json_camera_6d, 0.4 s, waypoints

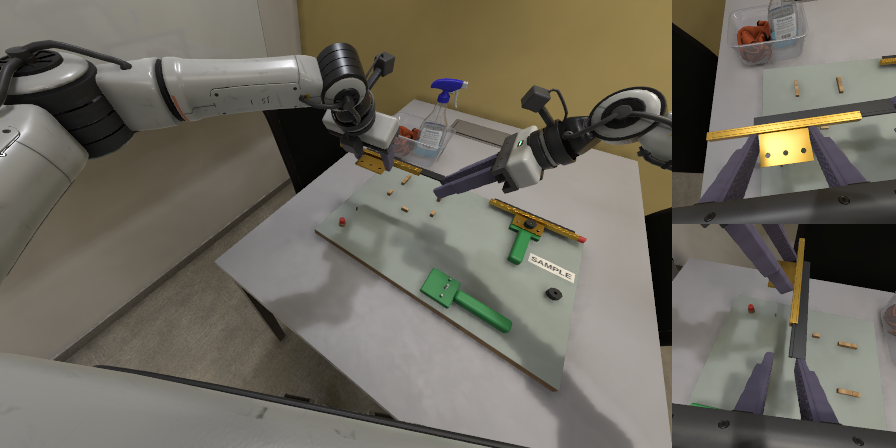R 237 -81 515, -53 22 82, 57 -63 54, 30. L 89 -153 555, 32 15 93, 83 44 -36, 69. Base. Camera 523, 0 -64 -77
{"right": {"position": [0.237, -0.081, 0.515], "rotation": [-0.628, -0.749, -0.211, 0.566, -0.626, 0.537], "gripper": 0.030}, "left": {"position": [0.089, -0.153, 0.555], "rotation": [0.464, -0.886, -0.016, 0.825, 0.439, -0.355], "gripper": 0.069}, "base": [0.000, 0.000, 0.000]}

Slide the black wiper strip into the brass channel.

{"right": {"position": [0.193, -0.103, 0.533], "rotation": [-0.627, -0.750, -0.212, 0.568, -0.626, 0.535], "gripper": 0.030}, "left": {"position": [0.089, -0.153, 0.555], "rotation": [0.463, -0.886, -0.017, 0.825, 0.439, -0.356], "gripper": 0.059}, "base": [0.000, 0.000, 0.000]}
